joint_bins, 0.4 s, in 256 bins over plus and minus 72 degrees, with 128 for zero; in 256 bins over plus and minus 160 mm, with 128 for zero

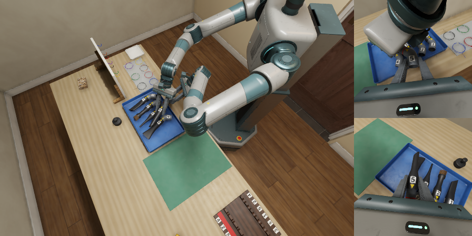R joints 67 -9 -78 72 -119 60 8, 614 321 111, 17 56 -81, 93 -35 -5, 36. L joints 82 40 -112 136 28 -99 -59, 555 230 117, 65 23 -72, 33 -94 0, 36. Torso joints 748. Camera 449 768 995, 6 -42 -90, -99 -12 -1

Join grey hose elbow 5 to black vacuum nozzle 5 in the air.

128 131 128 133 128 129 130 52 129 131 127 127 127 131 126 53 128
